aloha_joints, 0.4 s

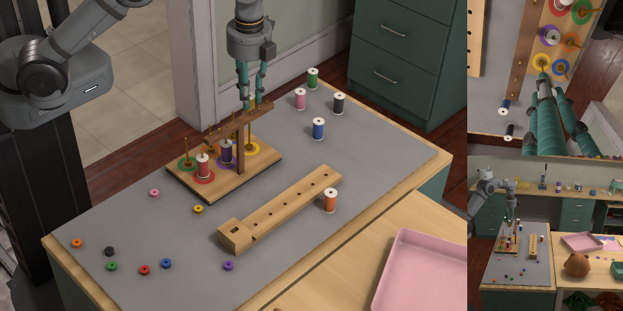R joints 8 -66 42 66 -25 86 62, 456 357 186, 0 0 -100, -49 -87 0, 27. Torso joints 811. Camera 1376 -485 1136, -56 48 -67, 66 75 -2
[0.148, -1.155, 0.733, 1.144, -0.439, 1.507, 1.086, 0.21, 0.811]

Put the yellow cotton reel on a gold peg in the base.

[0.230, -1.246, 0.803, 1.158, -0.391, 1.389, 1.137, 0.19, 0.811]
